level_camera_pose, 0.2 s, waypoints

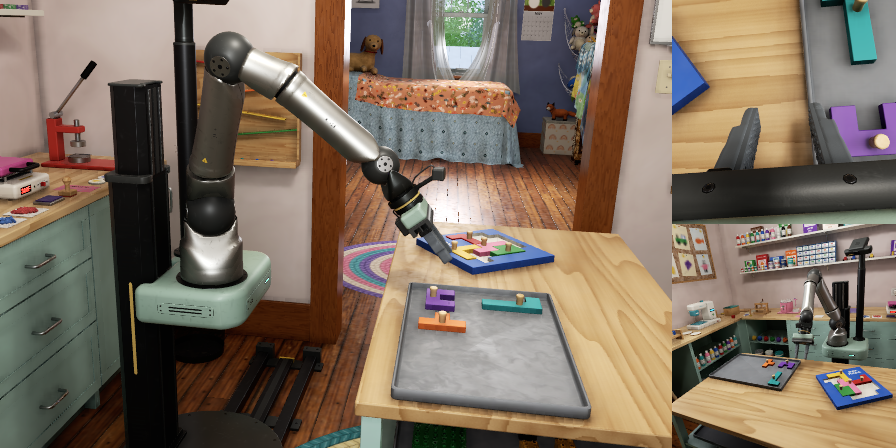R 234 445 1348, 62 78 -9, -15 0 -99, 40. Base. Camera 524, 1 28 96, 100 -3 0
R559611587562578491485500401040 B500500500

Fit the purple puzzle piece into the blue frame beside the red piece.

R554613575562578490484500401040
